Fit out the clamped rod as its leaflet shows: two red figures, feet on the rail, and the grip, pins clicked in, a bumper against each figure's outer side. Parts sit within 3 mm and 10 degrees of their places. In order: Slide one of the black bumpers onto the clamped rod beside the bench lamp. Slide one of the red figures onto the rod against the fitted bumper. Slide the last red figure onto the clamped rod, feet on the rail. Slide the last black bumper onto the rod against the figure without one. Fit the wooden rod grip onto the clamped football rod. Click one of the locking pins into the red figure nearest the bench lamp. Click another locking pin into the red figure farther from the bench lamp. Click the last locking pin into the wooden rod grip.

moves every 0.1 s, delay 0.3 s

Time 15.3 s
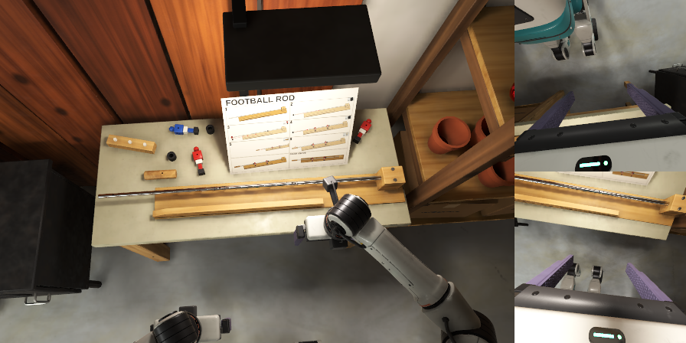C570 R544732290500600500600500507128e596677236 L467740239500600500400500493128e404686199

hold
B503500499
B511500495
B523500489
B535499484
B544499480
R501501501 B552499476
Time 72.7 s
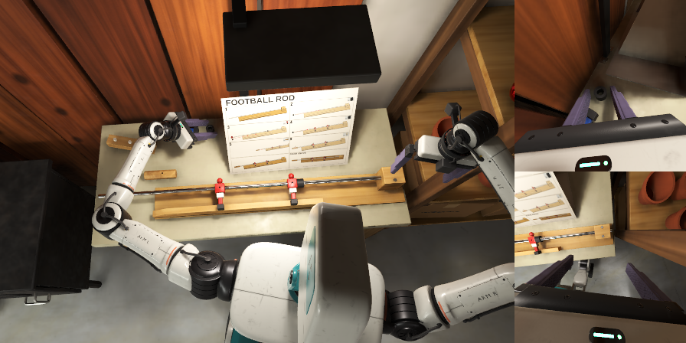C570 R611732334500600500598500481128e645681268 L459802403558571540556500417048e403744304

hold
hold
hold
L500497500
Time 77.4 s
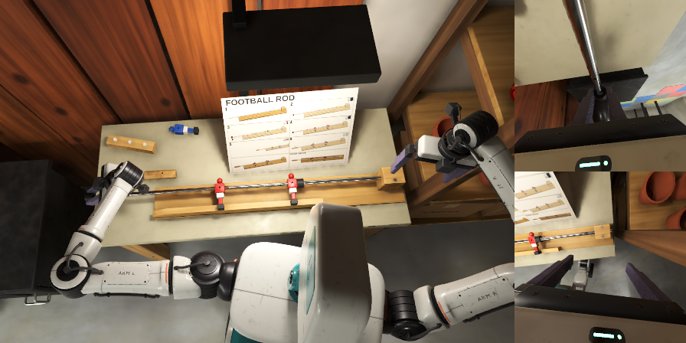C570 R611732334500600500598500481128e645682268 L364790333430571495507500400028e394723266

L514500501
L518500501500500499500
L529500502500500496500
L541501503500500492500
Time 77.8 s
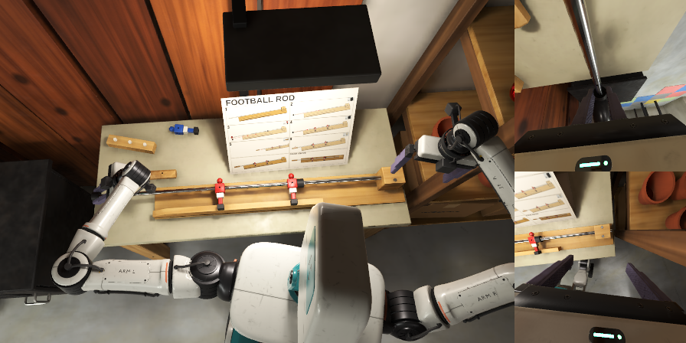C570 R611732334500600500598500481128e645682268 L370790334429571495507500400028e394723268

L549501504501499486500e500508510
L551501504501499482500e500509508
L551500504501500481500
L552500504501500481500
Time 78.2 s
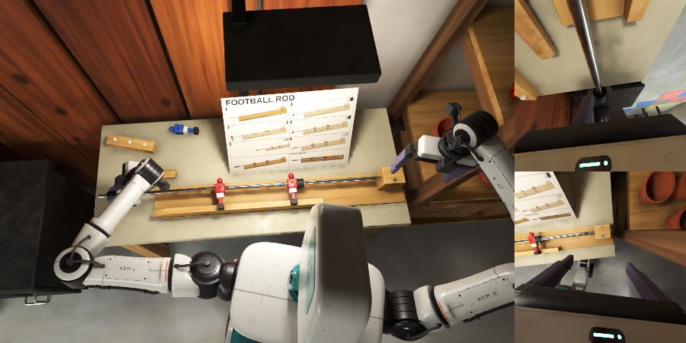C570 R611732334500600500598500481128e645682268 L384790335436577496507500400029e394725271

L552500504501500481500
L552500504501500480500
L552500504501500480500
L551500504502500480500
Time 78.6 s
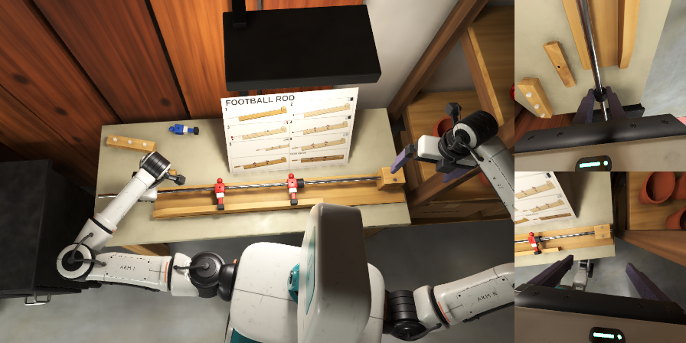C570 R611732334500600500598500481128e644682268 L407790337460591497507500400029e394728275

L552500504502500481500
L553500504501499483500
L553500504501500489500
L549500504
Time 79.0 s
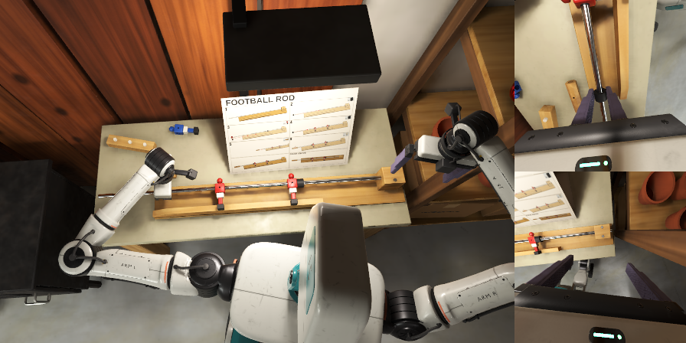C570 R611732334500600500598500481128e644682268 L430790338488599499507500400029e394728278

L538500503
L526500502
L513500501
hold
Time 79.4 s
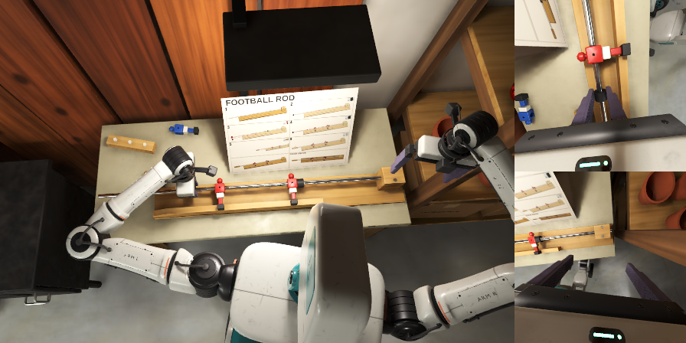C570 R611732334500600500598500481128e644682268 L452790340500600500507500400028e396731287

hold
hold
hold
L500500500500500501512
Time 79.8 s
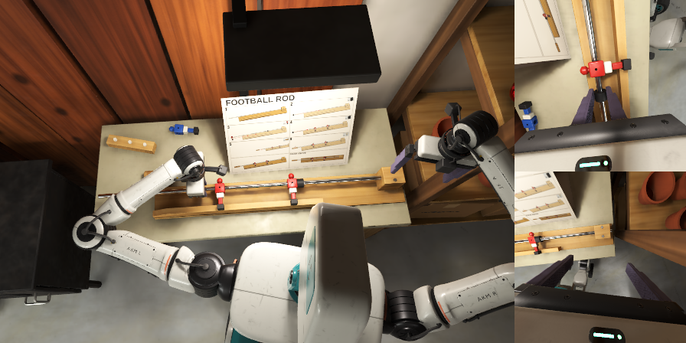C570 R611732334500600500598500481128e644682268 L457790340501600500507500400028e398733294

hold
L500500500500500500500
hold
L499500500
L494500500
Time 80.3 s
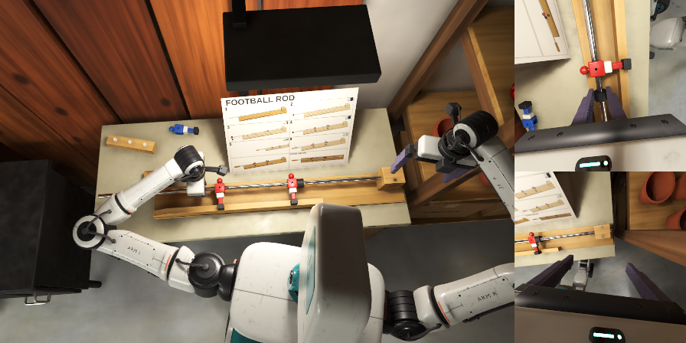C570 R611732334500600500598500481128e644682268 L457790340500600500507500400029e398733294

L490500499
L493500499
hold
hold
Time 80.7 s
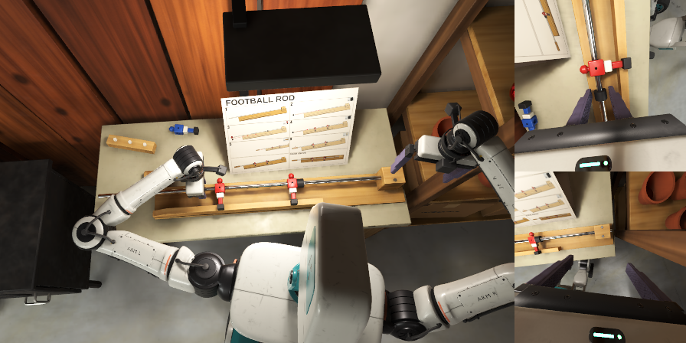C570 R611732334500600500598500481128e644682268 L456790340500600500507500400040e398732293

L500500500499500500477
hold
L500500500500500500500
hold
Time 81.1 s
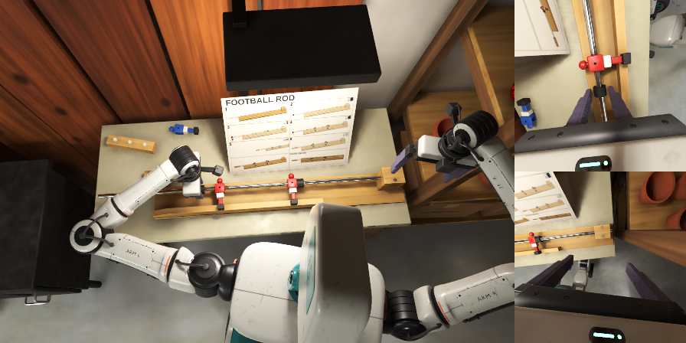C570 R611732334500600500598500481128e644682268 L454790340500600500507500400040e397732291

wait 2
L501500500
L509500501
L517500501
L518500501
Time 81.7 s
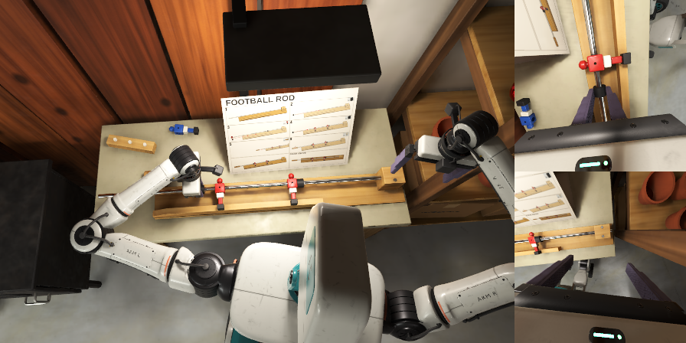C570 R611732334500600500598500481128e644682268 L454790340500600500507500400028e397732291

L516500501
L511500501e504499510
L506500501
hold
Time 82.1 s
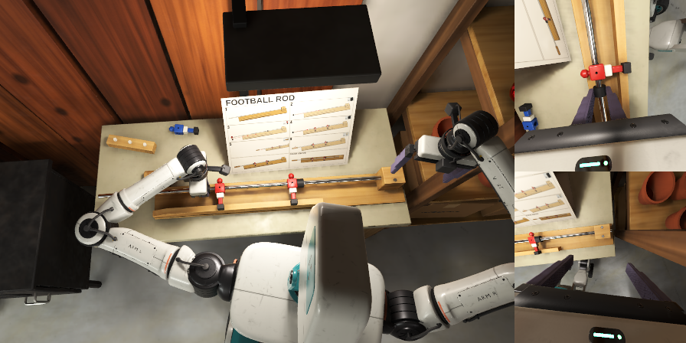C570 R611732334500600500598500481128e644682268 L459790340500600500507500400028e399733297

hold
hold
hold
hold
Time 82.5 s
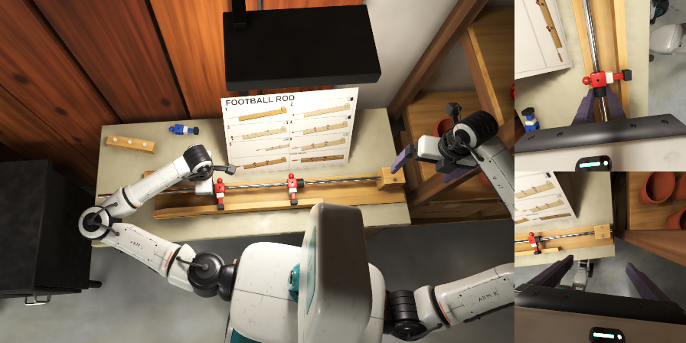C570 R611732334500600500598500481128e645681268 L463790341500600500507500400028e400733300

L500500500500500500519
hold
hold
hold
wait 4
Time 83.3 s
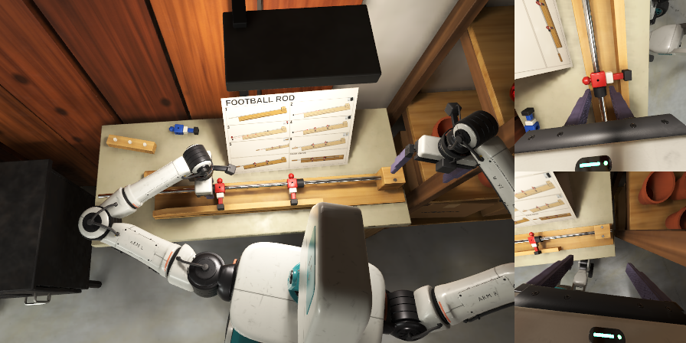C570 R611732334500600500598500481128e645681268 L463790340500600500507500400047e400733300

L497487501
L490475504
L473477511
L457487517
L449495520
L447499521
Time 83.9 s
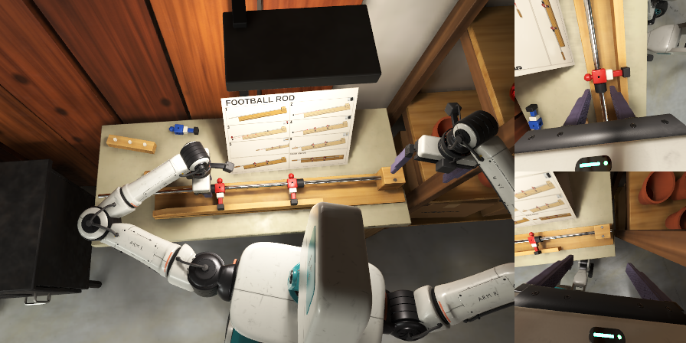C570 R611732334500600500598500481128e645681268 L461784341500600500507500400047e400732299

L447501521
L448503520501501501500
L459511516
L472520511
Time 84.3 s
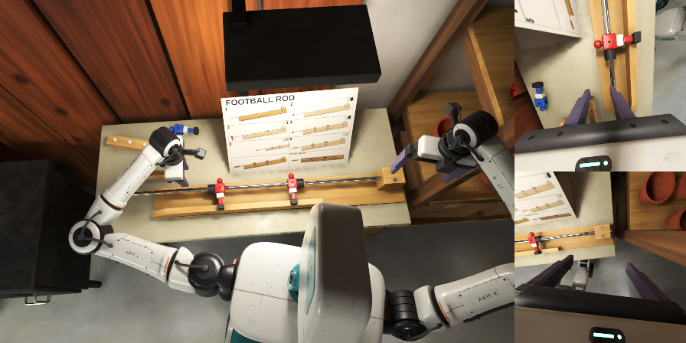C570 R611732334500600500598500481128e645681268 L440781350501600499507499400047e397730290

L485523506
L494520503
L499511501
hold
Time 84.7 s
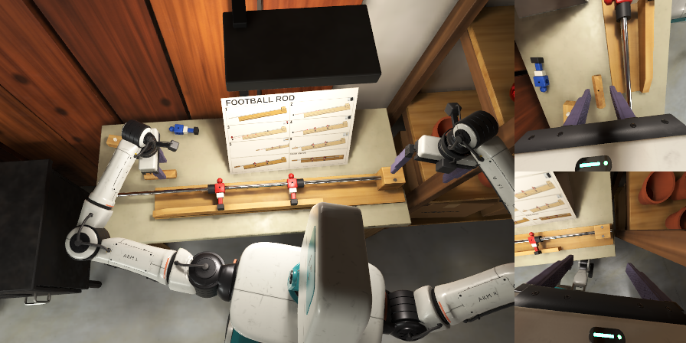C570 R611732334500600500598500481128e645681268 L422785356501600500506500400047e396730287

hold
hold
L500510501
L499520502
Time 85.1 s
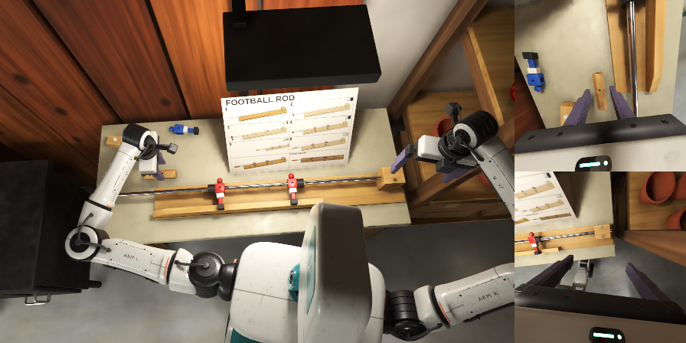C570 R611732334500600500598500481128e645681268 L421791357500600500506500400047e396730286

L499524502
L500523501
L500519500
L500513500
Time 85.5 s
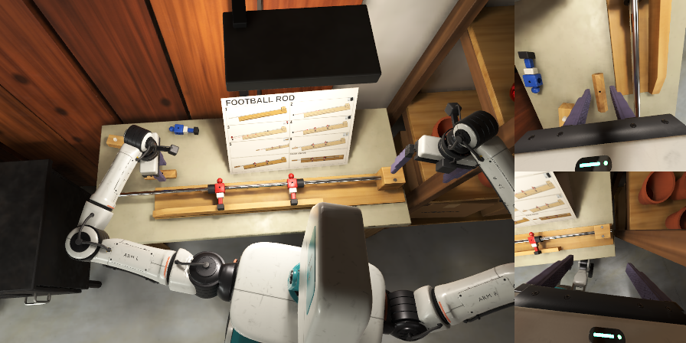C570 R611732334500600500598500481128e645681268 L420795357500600500506500400047e396730286

L500507500
hold
hold
hold
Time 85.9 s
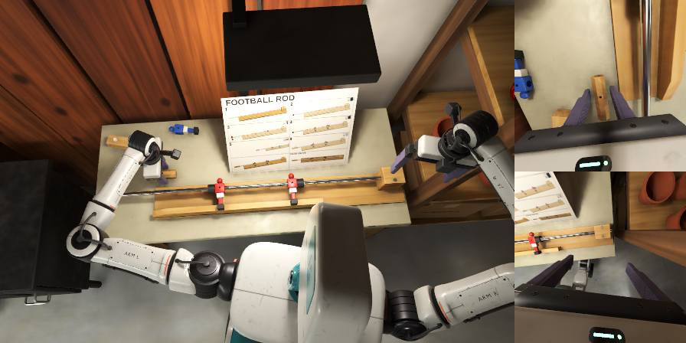C570 R611732334500600500598500481128e645681268 L420803358500600500506500400047e396731287

L500499500500500501470
hold
L500500500500500500500
hold
hold
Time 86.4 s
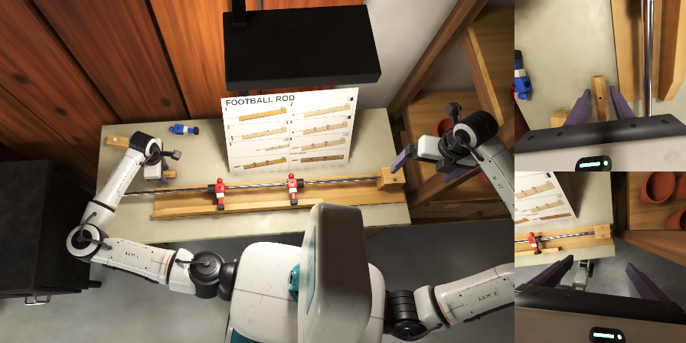C570 R611732334500600500598500481128e645681268 L420804358500600500506500400047e396731287

hold
L500493500
L500479500
L500471500
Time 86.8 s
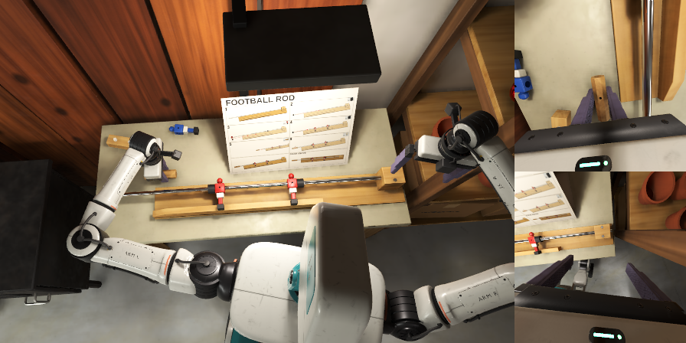C570 R611732334500600500598500481128e645681268 L420804358499600500506500400030e396731287

L500473500
L500482500
L500492500
hold
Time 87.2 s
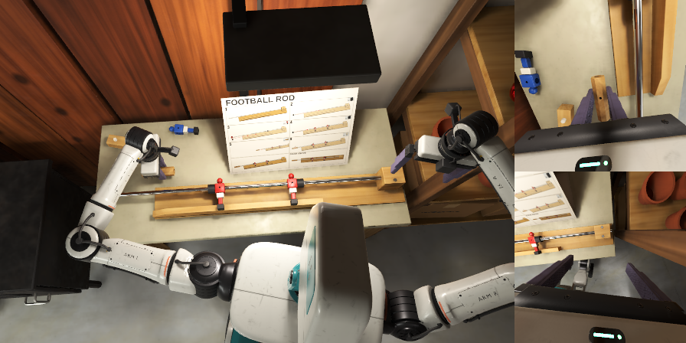C570 R611732334500600500598500481128e645681268 L420795358500600500506500400030e396730286

hold
L500486500
L499470499
L492459497
